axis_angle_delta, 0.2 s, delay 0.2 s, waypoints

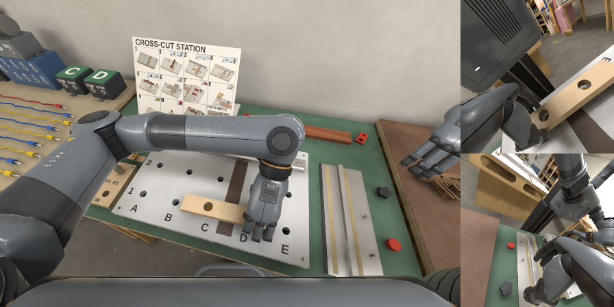R 366 -473 174, 0 1 -100, -65 76 1, 53, tips 17 12 124, 27 81 125, 6 81 125, -16 81 121. L 261 -57 94, -1 1 -100, 97 -26 -1, 38, tips 17 -19 123, 26 -73 125, 6 -74 124, -15 -73 121. Base. Head 0 53. Camera 124 0 535, 60 0 -80, 0 -100 0

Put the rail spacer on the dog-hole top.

right position: 0.1 0.0 0.0; gripper: 5.4; thumb: 0.0 0.0 0.0; index: 0.0 0.0 0.0; middle: 0.0 0.0 0.0; ring: 0.0 0.0 0.0
left position: 0.0 0.0 -0.2; rotation: 0.84 -0.38 -0.40 1.2; gripper: 2.4; thumb: 0.4 -3.8 -1.3; index: -0.2 2.2 -0.6; middle: 0.0 1.1 -0.3; ring: 0.0 0.4 -0.1
base: 0.0 0.0 0.0
head: 0.1 0.0
